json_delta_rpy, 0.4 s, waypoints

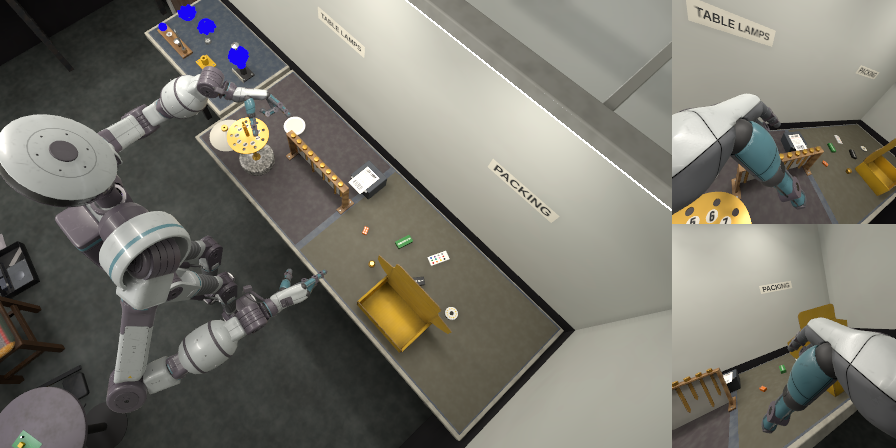R 330 -467 231, 77 33 -55, 58 -72 38, 85, tips 21 -14 152, 21 129 153, 9 55 93. L 609 11 385, -12 -76 -64, -98 17 -2, 85, tips 21 14 152, 22 -129 153, 8 -54 93. Base. Camera 178 -826 1711, 23 27 -94, 72 -69 -2

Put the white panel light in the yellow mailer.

{"right": {"position": {"x": 0.2, "y": -1.0, "z": -0.4}, "thumb": {"thumb_x": -0.2, "thumb_y": 0.3, "thumb_z": 0.1}, "index": {"index_x": 0.5, "index_y": 0.3, "index_z": 0.0}, "middle": {"middle_x": 0.0, "middle_y": 0.0, "middle_z": -0.1}}, "left": {"position": {"x": -0.1, "y": -0.8, "z": 0.2}, "thumb": {"thumb_x": -0.1, "thumb_y": -0.4, "thumb_z": 0.1}, "index": {"index_x": 0.3, "index_y": -0.2, "index_z": 0.0}, "middle": {"middle_x": 0.0, "middle_y": 0.5, "middle_z": 0.7}}, "base": {"forward": 19.6, "left": 44.7, "turn_left": -1.9}}
